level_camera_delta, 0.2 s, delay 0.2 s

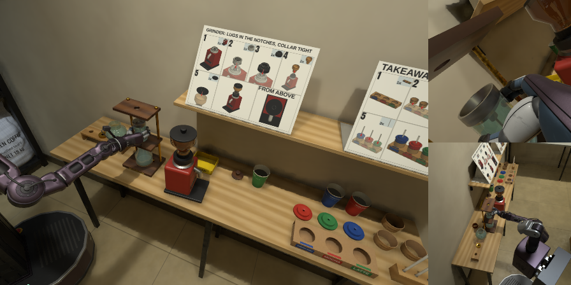R -278 639 825, 1 14 99, 100 0 -1, 52, tips 14 7 105, 20 71 105, 6 71 105, -8 36 47, -18 35 43. Base. Camera 867, 6 64 77, 100 -10 0

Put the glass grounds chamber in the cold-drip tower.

R500500501500500500499t500499500i500501500m500501500r500500500l500500500 B500500500
